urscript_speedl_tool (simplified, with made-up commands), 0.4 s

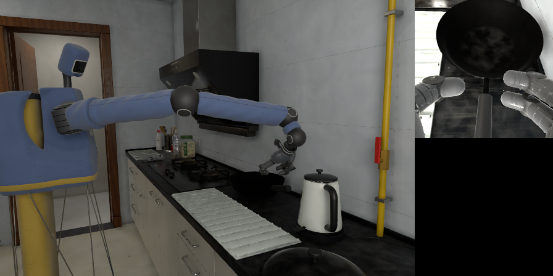R 301 329 1320, -21 71 67, 95 -1 31, 48, tips 0 -36 159, 15 34 160, -15 35 159. Base. Camera 496, 0 12 99, 100 2 0

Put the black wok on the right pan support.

speedl(in_tool([-0.014, 0.013, -0.009, -0.02, 0.01, 0.03]), a=5)
rq_move(173)
set_thumb([0.000, 0.000, 0.000])
set_index([0.000, 0.000, 0.000])
set_middle([0.000, 0.000, 0.000])
set_base([0.000, 0.000, 0.000])
